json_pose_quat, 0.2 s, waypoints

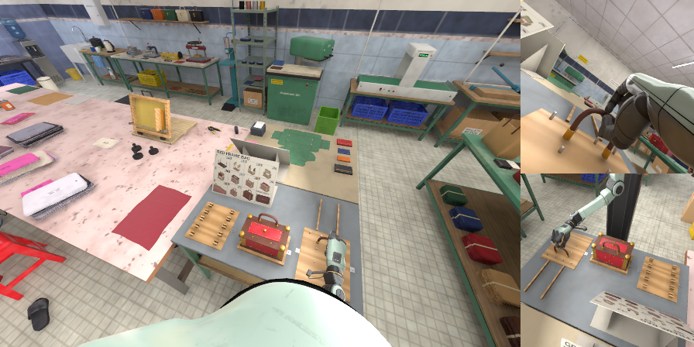R 594 -150 77, 79 3 -61, 61 2 79, 0, tips 22 41 129, 25 66 131, 8 54 77, -13 51 68. Base. Head 23 46. Camera 104 31 940, 64 27 -72, 39 -92 0
{"arm": {"position": [0.594, -0.150, 0.077], "rotation": [0.305, 0.624, 0.646, 0.316], "gripper": 0.000, "thumb": [0.022, 0.041, 0.129], "index": [0.025, 0.066, 0.131], "middle": [0.008, 0.054, 0.077], "ring": [-0.013, 0.051, 0.068]}, "base": [0.000, 0.000, 0.000], "head": [0.401, 0.798]}

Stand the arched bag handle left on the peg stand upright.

{"arm": {"position": [0.594, -0.150, 0.075], "thumb": [0.023, 0.045, 0.127], "index": [0.025, 0.061, 0.128], "middle": [0.009, 0.054, 0.076]}}
